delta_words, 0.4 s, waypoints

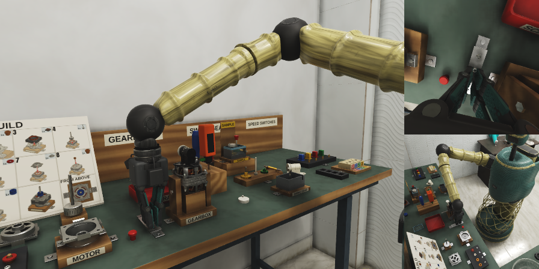R -132 285 590, 0 100 0, 84 0 54, 8. Base. Camera 315, 0 14 99, 100 3 0

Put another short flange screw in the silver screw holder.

R right 2 down 2 near 1 tipaway 0 close 8 B500500500
